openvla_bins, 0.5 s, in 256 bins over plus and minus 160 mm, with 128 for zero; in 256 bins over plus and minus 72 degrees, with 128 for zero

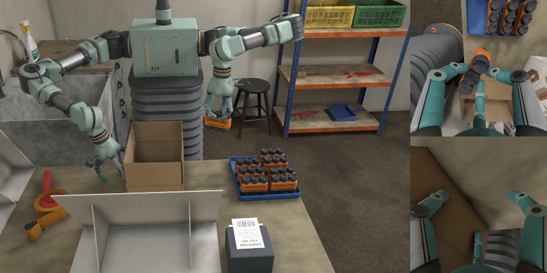R -309 131 1295, 30 80 51, -52 -31 80, 120, tips 0 -68 147, 58 34 147, -59 34 147. L 50 -75 1266, -4 86 50, 62 42 -67, 30, tips 0 21 144, 27 -15 147, -16 -6 144. Base. Camera 1695, 0 -85 -53

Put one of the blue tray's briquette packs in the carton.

128 128 128 128 128 128 215 128 128 128 128 128 128 128 128 128 27 115 109 123 170 159 27 128 128 128 128 128 128 128 128 128 128 128 128
